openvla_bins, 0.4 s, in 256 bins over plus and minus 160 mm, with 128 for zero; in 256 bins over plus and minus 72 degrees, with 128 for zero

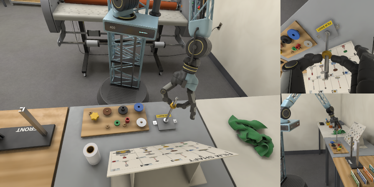R 163 56 678, -25 85 46, 91 36 -19, 23, tips 0 -26 158, 30 94 177, 0 20 160, -30 95 176. Base. Camera 701, 11 -65 -75

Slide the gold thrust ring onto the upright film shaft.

125 146 149 114 123 130 13 128 128 128 128 128 128 128 128 128 128 128 128 128 128 128
